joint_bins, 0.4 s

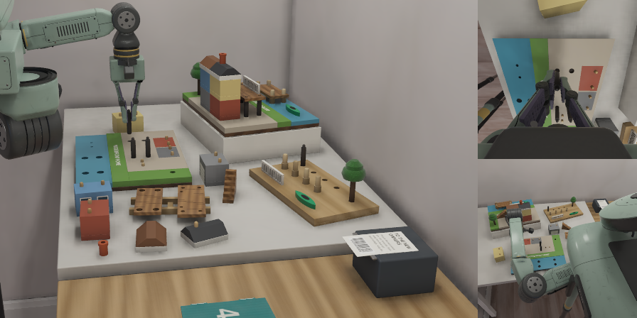R joints -117 102 76 112 73 98 93, 451 375 97, 0 0 -100, 100 -1 0, 9. Torso joints 578. Base. Camera 337 -1395 645, 21 91 -36, 98 -22 2

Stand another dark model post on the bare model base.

127 126 130 130 130 126 127 14 128 128 128 128
